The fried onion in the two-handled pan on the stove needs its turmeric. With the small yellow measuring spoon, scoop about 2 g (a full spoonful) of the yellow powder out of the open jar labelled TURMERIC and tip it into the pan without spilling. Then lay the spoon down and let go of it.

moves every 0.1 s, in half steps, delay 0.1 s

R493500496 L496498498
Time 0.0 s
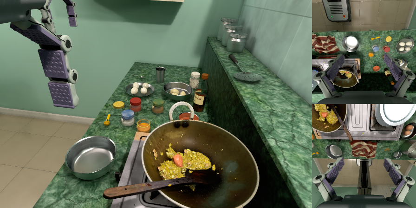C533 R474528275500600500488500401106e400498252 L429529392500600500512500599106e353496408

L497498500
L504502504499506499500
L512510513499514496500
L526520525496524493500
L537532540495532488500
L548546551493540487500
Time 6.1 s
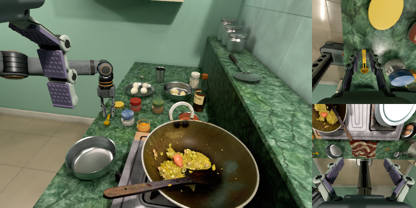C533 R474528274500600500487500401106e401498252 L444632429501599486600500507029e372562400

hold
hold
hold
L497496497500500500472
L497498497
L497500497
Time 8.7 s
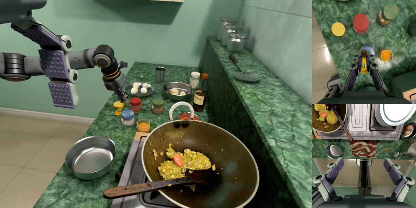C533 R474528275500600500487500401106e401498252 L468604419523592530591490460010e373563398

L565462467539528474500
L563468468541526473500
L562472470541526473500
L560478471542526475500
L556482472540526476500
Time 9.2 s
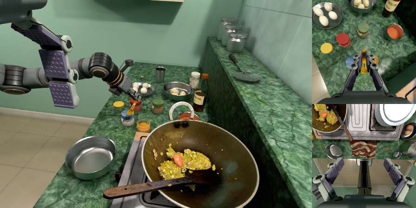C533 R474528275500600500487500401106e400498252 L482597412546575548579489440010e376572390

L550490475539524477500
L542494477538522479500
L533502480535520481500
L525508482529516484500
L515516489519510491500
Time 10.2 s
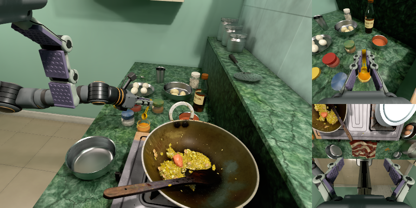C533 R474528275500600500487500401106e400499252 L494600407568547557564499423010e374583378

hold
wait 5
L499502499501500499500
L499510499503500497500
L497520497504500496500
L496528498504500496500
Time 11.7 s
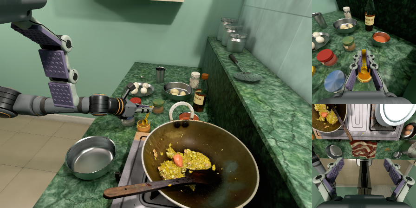C533 R474528275500600500487500401106e400499252 L494610407569543558565500424010e372586375

L496532496500500500500
L494522497496500504500
L496514498491500511500
L496506498485500519500
L497506500479500525500
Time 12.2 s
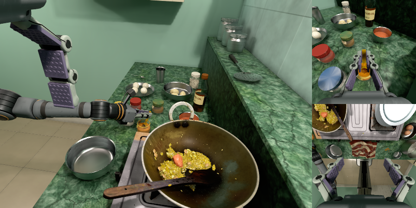C533 R474528275500600500487500401106e400499252 L493615406568546557565499424010e372587373

L500504500476500527500
L503502503475500529500
L507496504475500529500
L510488510476500527500
L514484512475500529500
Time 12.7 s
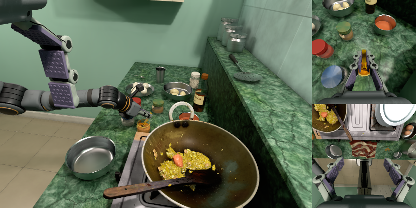C533 R474529275500600500487500401106e401499252 L494616407556568547565500424010e379583375

L516484515476500530500
L516486515476500530500
L515486513475500529500
L514486512475500529500
L512482510476500527500
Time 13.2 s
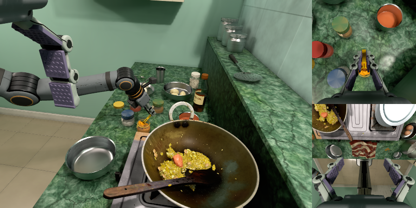C533 R475528275500600500487500401106e400499252 L498614411539586533565500424010e394572374

L510474507482500522500
L506466503487500515500
L503466500493500510500
L499470501494500505500
L497480500
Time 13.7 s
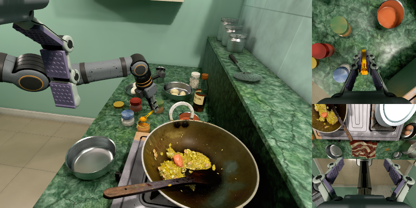C533 R475528275500600500487500401106e400498252 L501610412527594523565500424010e407556371

hold
hold
hold
hold
hold
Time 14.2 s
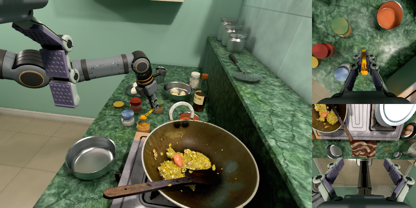C533 R475528275500600500487500401106e400498252 L501608413527594522565499424010e409553371

hold
L492496497
hold
hold
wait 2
L498466469496490501500
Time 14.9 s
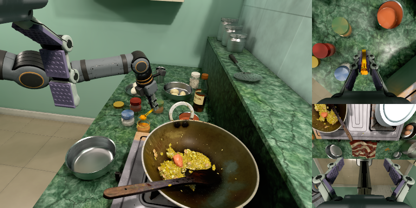C533 R475528275500600500487500401106e400499252 L501608413527594522565499424010e409554371

L502434443493480501500
L504408419489472500500
L502404414489470500500
L500404409489470497500
L500404412490472493500
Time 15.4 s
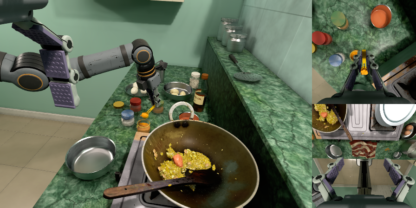C533 R475528275500600500487500401106e400499252 L502594400524595520575495435010e410554368

L502406411492472491500
L502408411495474488500
L506410407496476484500
L509412404498478480500
L513416403502482476500
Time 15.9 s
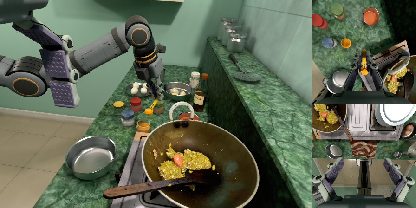C533 R475528275500600500487500401106e400499252 L503576382528594521586485450010e413555361

L516420403505486473500
L522428406510488466500
L527438409513492464500
L530448415517494460500
L531458422518496458500
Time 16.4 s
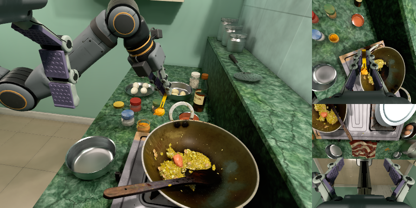C533 R474528275500600500487500401106e400499252 L508561363546584529585469457010e414557349

L529466432521498455500
L529474440523498457500
L525482447526500457500
L521488453526500457500
L518492458527500459500
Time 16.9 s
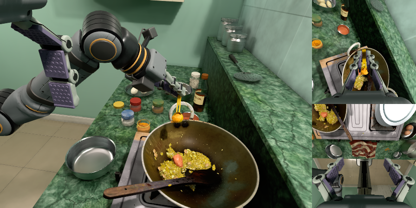C533 R474528275500600500487500401106e400499252 L515555349568561542573452452010e410565334

L515496464527500459500
L513500466527500459500
L508502471528502457500
L502504473528502457500
L498504474530504459500
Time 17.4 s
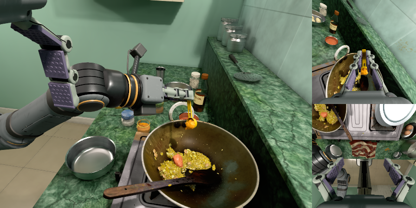C533 R474528275500600500487500401106e400499252 L519554342581529551557442442010e402575325

L495504477528504460500
L491502478530504461500
L488500478530506461500
L484496477532508462500
L481494477534508463500
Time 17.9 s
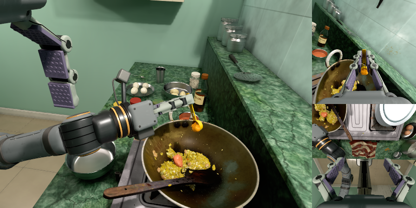C533 R474528275500600500487500401106e400499252 L517555338586494551538442428010e392583322

L477490475535510464500
L475486474535510467500
L475484474536510469500
L475482474536510472500
L477482472536510472500
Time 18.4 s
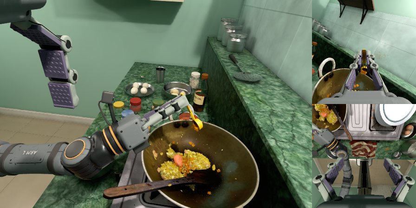C533 R474528275500600500487500401106e400499252 L513553332584462539520455413010e386587323

L478484474532508476500
L482486478528508480500
L486490485519506488500
L492494491
hold
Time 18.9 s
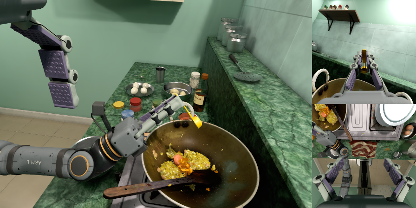C533 R474528275500600500487500401106e401499252 L510551328579444525510471405010e385589327

hold
hold
hold
L497496500
L499496501
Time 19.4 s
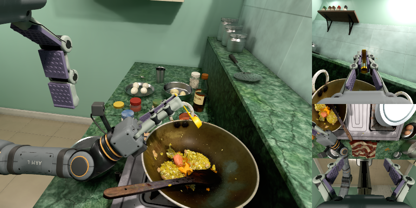C533 R474528275500600500487500401106e401499252 L510551328579443524510472404010e384589327

L500496503
hold
hold
hold
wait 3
L470524539488484505500
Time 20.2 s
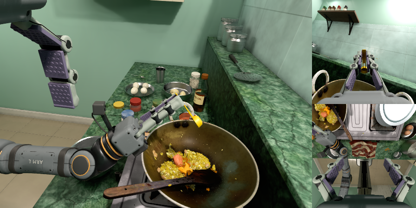C533 R474528275500600500487500401106e400499252 L510551328578443524510472404010e385589327

L445548579477468511500
L422570610467458517500
L416574622464454520500
L416576624462454524500
L418578623462454527500
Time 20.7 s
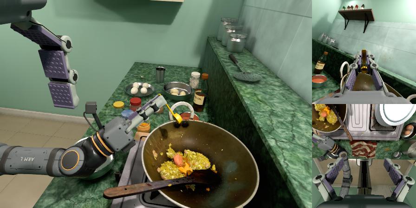C533 R474528275500600500487500401106e401499252 L500560343576455547529460413010e376593328

L422576622462456530500
L425574619461460531500
L429570615459462533500
L434570611458466534500
L437568605456470538500
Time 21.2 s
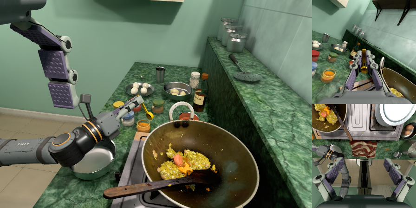C533 R474529275500600500487500401106e401499252 L485576369564486576561449439010e368597336

L443564600456472538500
L446562594455476539500
L449560589455478539500
L452558583453482541500
L455556578450484541500
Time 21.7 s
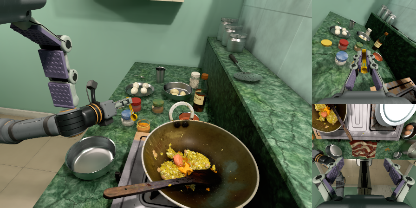C533 R474528275500600500487500401106e401499252 L473590390547526584583454468010e368596354

L458552572450486541500
L457548568449488539500
L457546562449490539500
L457544559448492538500
L458542555446492533500
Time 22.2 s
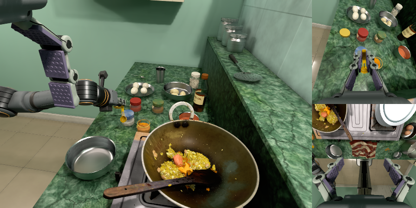C533 R474528275500600500487500401106e401499252 L465602406526565571596473490010e371585378

L459540552444492531500
L457538548444494525500
L457538545444496522500
L457538542444496516500
L458536540444496514500
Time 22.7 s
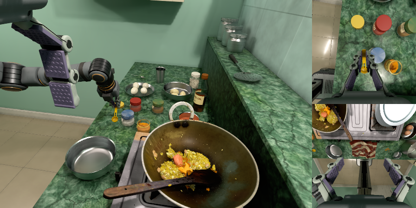C533 R475528275500600500487500401106e401499252 L456612418506591541600493501010e372569395

L459534535447494508500
L461534531449494504500
L464534526456496500500
L467536523459496497500
L471536516468496495500
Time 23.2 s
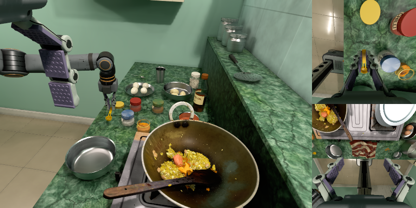C533 R474528275500600500487500401106e401499252 L448620426498600504600501506010e370560401

L476536512473496495500
L484538507
L490538501
L496532498
L496522496
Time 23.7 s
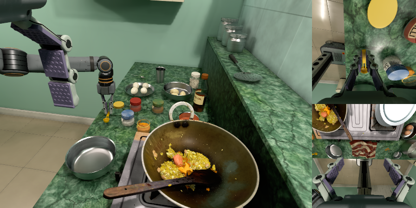C533 R474528275500600500487500401106e401499252 L444629429501599486600500508010e371561401

L496510498
hold
L496500498
hold
hold
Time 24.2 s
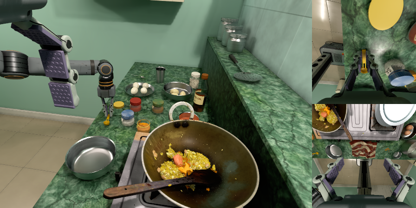C533 R474528275500600500487500401106e401499252 L444632429501599486600500507010e372562400

hold
L497496497
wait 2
L497496494
hold
L496496496
hold
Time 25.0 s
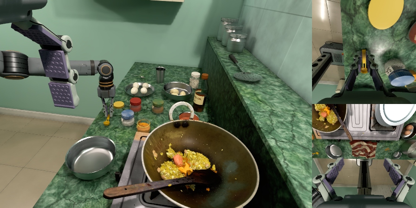C533 R474528275500600500487500401106e401499252 L445632428501599486600500507010e372562400

hold
hold
L496496498500500500520
hold
hold
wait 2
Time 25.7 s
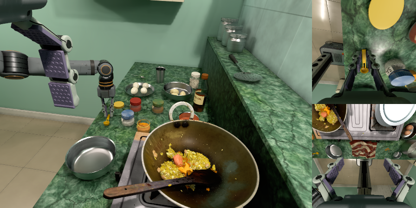C533 R474528275500600500487500401106e401499252 L444632428501599486600500507021e371562400

hold
L497492497
L497480497
L497458497
L496432498
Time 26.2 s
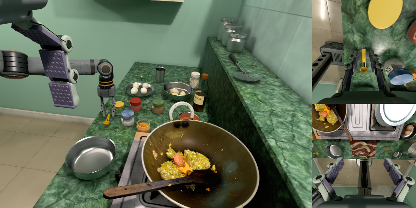C533 R475528275500600500487500401106e401499252 L445631428501599486600500507030e371562400

L496408498500500500523
L494390500
L494390497499500499540
L494400497499500499540
L494422497500500500534
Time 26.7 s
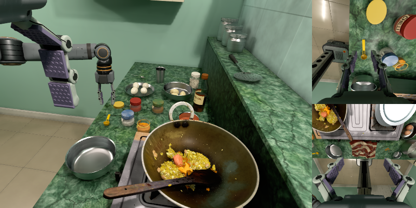C533 R474528275500600500488500401106e401499252 L445612428502599486600499508047e368552406

L496442498
L494464497
L494480497
hold
hold
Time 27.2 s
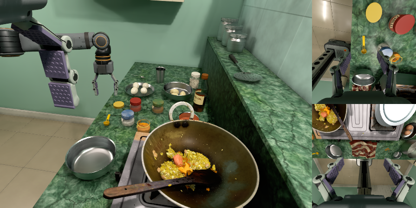C533 R474528275500600500487500401106e401499252 L445602428501599487600500507075e366545409

hold
hold
hold
hold
L493498498
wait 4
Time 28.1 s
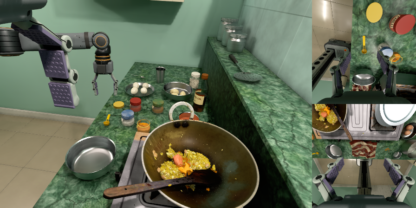C533 R474528275500600500487500401106e401499252 L444602428501599486600500507075e366545409

hold
hold
hold
hold
hold
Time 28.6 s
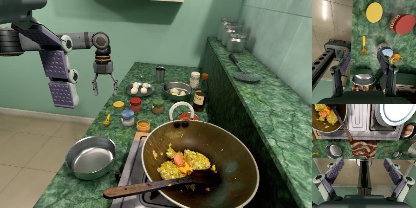C533 R474528275500600500487500401106e401499252 L444602428501599486600500507075e366545409

hold
hold
hold
hold
hold
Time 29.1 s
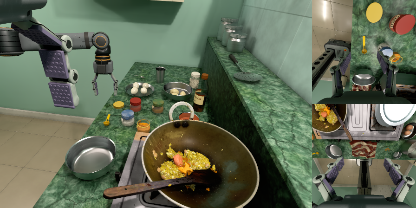C533 R474528275500600500487500401106e401499252 L444602428501599486600500507075e366545409

done
